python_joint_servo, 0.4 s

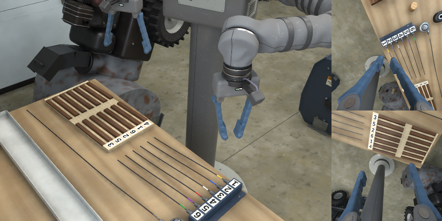R joints 90 37 -75 123 -127 128 -147, 400 -115 1053, 0 0 -100, 14 -99 0, 124. L joints 91 49 -88 91 127 -116 118, 574 307 993, 1 3 -100, 61 -79 -2, 20. Camera 1296 519 1593, -71 -39 -59, -49 87 0
right.servo_j([1.578, 0.642, -1.312, 2.142, -2.224, 2.241, -2.571])
right.gripper.move(0.124)
left.servo_j([1.591, 0.857, -1.528, 1.589, 2.223, -2.016, 2.060])
left.gripper.move(0.020)

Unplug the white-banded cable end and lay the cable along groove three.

right.servo_j([1.577, 0.643, -1.311, 2.142, -2.223, 2.241, -2.571])
left.servo_j([1.501, 0.709, -1.580, 1.414, 2.051, -1.851, 2.304])
left.gripper.move(0.015)
